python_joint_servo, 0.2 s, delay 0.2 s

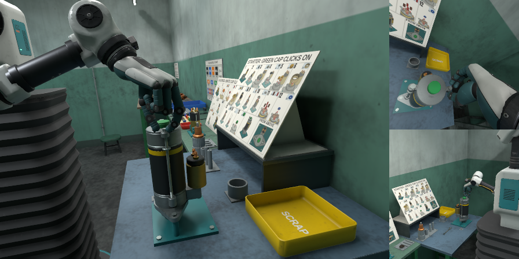R joints 13 48 104 29 -80 35, 483 -491 254, 3 -1 -100, 90 -44 3, 17, tips 15 31 125, 23 63 125, 6 62 126, -10 41 66, -21 39 59. Torso joints 446. Base. Camera 460 -960 361, 17 95 -25, 98 -20 -7
arm.servo_j([0.224, 0.839, 1.820, 0.502, -1.400, 0.605])
arm.gripper.move(0.017)
arm.move_thumb(0.015, 0.031, 0.125)
arm.move_index(0.023, 0.063, 0.125)
arm.move_middle(0.006, 0.062, 0.126)
arm.move_ring(-0.010, 0.041, 0.066)
arm.move_little(-0.021, 0.039, 0.059)
torso.move(0.446)
base.move(0.000, 0.000, 0.000)

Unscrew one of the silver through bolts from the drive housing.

arm.servo_j([0.484, 0.462, 1.604, -0.182, -1.794, 1.044])
arm.gripper.move(0.016)
arm.move_thumb(0.015, 0.032, 0.124)
arm.move_index(0.024, 0.063, 0.125)
